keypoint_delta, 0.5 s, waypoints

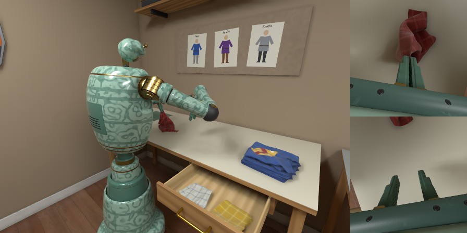R 123 364 1168, -24 95 20, 66 1 75, 37. L -117 368 1399, 32 91 -27, -65 0 -76, 2. Base. Camera 1320, 0 29 96, 100 1 0

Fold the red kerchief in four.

R469502530519506486519505486 L458554538500499493506499500 B500500500
